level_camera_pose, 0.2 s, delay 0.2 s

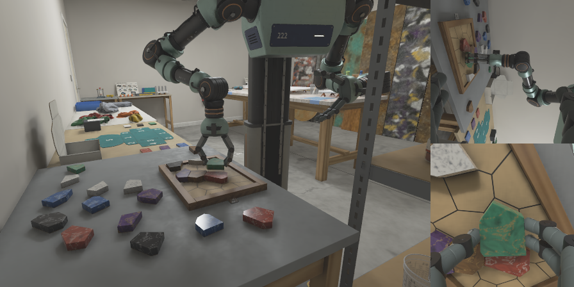R -6 274 767, 0 100 0, 100 0 -7, 49, tips 0 -33 146, 12 32 147, -12 34 147. L 342 77 816, -96 15 -25, -15 -99 0, 126, tips 0 75 145, 12 -74 147, -12 -74 147. Base. Camera 328, -1 27 96, 100 3 0
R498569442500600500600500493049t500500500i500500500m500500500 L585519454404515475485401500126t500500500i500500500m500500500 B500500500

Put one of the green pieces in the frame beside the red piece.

R499572441500600500600500493034t500510498i500493499m500491499
